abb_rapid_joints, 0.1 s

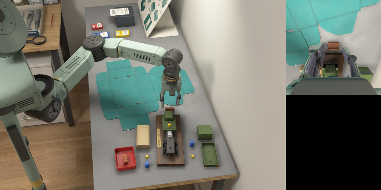R joints -37 97 84 93 82 96 62, 757 -90 60, -1 0 -100, 88 -47 0, 54. Torso joints 601. Base. Camera 145 -1025 1183, 33 64 -69, 88 -47 -2
MoveAbsJ [-37.3,96.8,83.8,93.0,82.5,95.8,61.7], vmax, fine, tool0;
g_MoveTo 53.9;
Set_torso [600.7];
Set_base [0.0,0.0,0.0];

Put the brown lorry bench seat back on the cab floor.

MoveAbsJ [-37.5,96.3,84.5,93.5,83.2,95.1,61.4], vmax, fine, tool0;
Set_base [-0.1,0.0,0.0];
